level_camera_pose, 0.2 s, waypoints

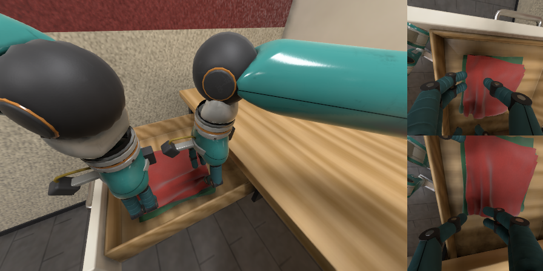R -1 275 198, -10 98 15, -43 -18 88, 28, tips 0 -23 146, 12 22 147, -12 22 146. L -125 275 146, -9 98 17, -44 -19 88, 29, tips 0 24 146, 12 -22 147, -12 -22 147. Base. Head 5 40. Camera 1052, 0 64 77, 100 0 0
R500569299490598515457482588028t500500500i500500500m500500500 L469569287491598517456481588029t500500500i500500500m500500500 B500500500 E500500

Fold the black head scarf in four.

R500564300490598516457482588028 L469564287491598518456480588029m500499500 E499500
